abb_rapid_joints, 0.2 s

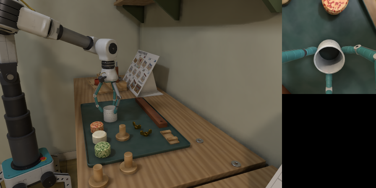R joints 68 101 -88 111 86 -70 -86, 333 -626 57, 0 0 -100, -13 99 0, 59, tips 0 -36 199, 32 19 199, -31 18 199. Torso joints 431. Base. Camera -89 -1382 426, 60 74 -32, 78 -63 1
MoveAbsJ [68.4,100.7,-88.2,111.1,86.0,-70.1,-86.3], vmax, fine, tool0;
g_MoveTo 58.9;
Set_thumb [0.0,-35.5,198.6];
Set_index [31.7,18.6,199.1];
Set_middle [-30.6,17.6,199.0];
Set_torso [430.8];
Set_base [0.0,0.0,0.0];

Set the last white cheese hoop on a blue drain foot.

MoveAbsJ [69.3,101.3,-85.9,113.3,86.6,-73.3,-84.8], vmax, fine, tool0;
g_MoveTo 44.4;
Set_thumb [0.0,-22.8,196.1];
Set_index [14.1,8.5,195.1];
Set_middle [-14.0,7.8,195.1];
Set_base [0.1,-0.1,0.0];
